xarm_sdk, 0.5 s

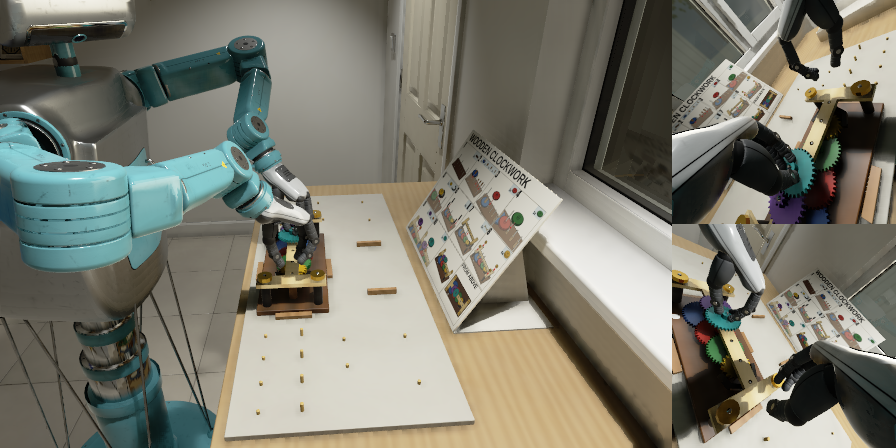R 438 -147 134, 0 0 -100, 90 43 0, 22, tips 15 28 124, 24 66 125, 7 65 125. L 437 30 107, 0 0 -100, -87 49 0, 8, tips 16 -36 124, 24 -59 125, 6 -58 125. Base. Camera 480 -863 564, 5 89 -45, 100 -6 -1
right.set_servo_cartesian([437.9, -147.4, 134.4, 179.9, -0.2, 115.3])
right.set_gripper_position(196)
right.move_thumb(15.1, 28.4, 124.1)
right.move_index(24.0, 65.6, 125.2)
right.move_middle(6.7, 65.4, 124.8)
left.set_servo_cartesian([437.5, 29.8, 107.1, -179.8, 0.2, -119.4])
left.set_gripper_position(67)
left.move_thumb(15.9, -35.6, 124.3)
left.move_index(24.2, -58.8, 125.2)
left.move_middle(6.4, -57.5, 125.2)
base.move(0.0, 0.0, 0.0)

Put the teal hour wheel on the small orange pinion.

right.set_servo_cartesian([437.7, -186.1, 168.4, 179.8, -0.2, 115.3])
right.set_gripper_position(197)
right.move_thumb(15.0, 28.8, 124.2)
right.move_index(24.1, 66.4, 125.2)
right.move_middle(6.7, 65.4, 124.7)
left.set_servo_cartesian([438.1, 30.6, 107.1, -179.8, 0.2, -119.4])
left.set_gripper_position(111)
left.move_thumb(15.7, -32.9, 124.4)
left.move_index(24.1, -61.9, 125.6)
left.move_middle(6.1, -60.7, 125.4)
base.move(0.0, 0.1, 0.0)
